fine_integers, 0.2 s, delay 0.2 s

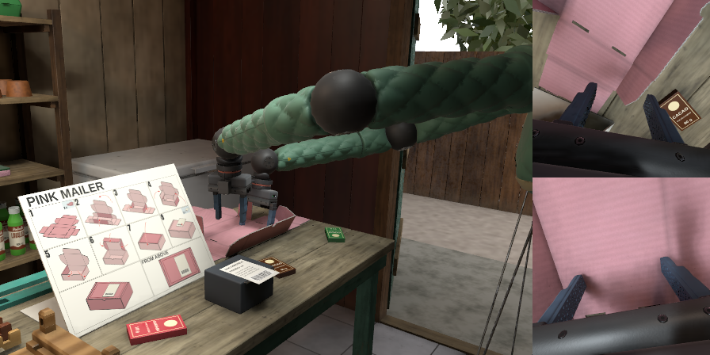R 876 242 16, 1 20 -98, 100 -6 0, 99. L 820 449 112, 0 -5 -100, -97 -24 1, 63. Base. Camera 24 1490 538, 53 -81 -23, -83 -55 2
87643,24218,1621,-21817,-20521,-2209,9933,81974,44861,11173,24431,-19145,446,6288,0,0,0

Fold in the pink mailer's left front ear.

87609,24237,-526,-21781,-20483,-2266,10001,78704,46398,10613,22922,-21410,497,6288,3,-11,-1
